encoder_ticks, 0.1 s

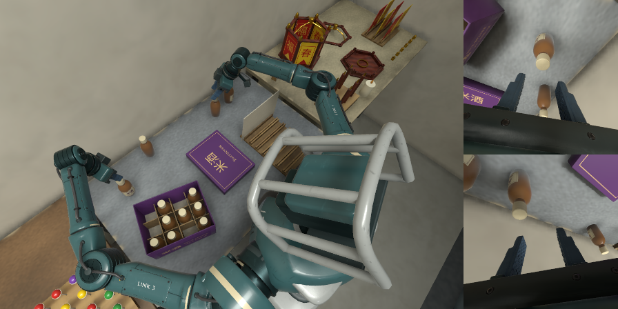R joints 89 45 -90 67 102 -62 -25, 639 -266 189, 34 34 -88, -70 71 1, 48. L joints 83 36 -75 59 91 -89 -53, 607 250 189, 6 -24 -97, 97 25 0, 48. Torso joints 368. Base. Camera 89 227 1008, 31 -36 -88, -71 -71 4
3060,2557,1020,2812,3208,1337,1762,48,2996,2455,1199,2724,3080,1040,1450,48,368,0,0,2048

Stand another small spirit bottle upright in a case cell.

3054,2530,1036,2718,3225,1309,1690,47,2996,2455,1199,2725,3080,1040,1450,48,368,0,0,2048
